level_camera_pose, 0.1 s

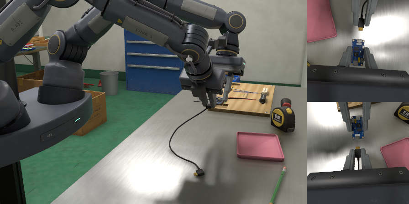R 153 282 892, 29 80 53, 87 1 -49, 14. L 192 284 955, -21 91 -36, -87 0 50, 29. Camera 1179, 0 30 95, 100 1 0
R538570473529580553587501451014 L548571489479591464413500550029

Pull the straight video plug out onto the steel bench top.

R540573472528580553588500453000 L548571489479591463413500550000
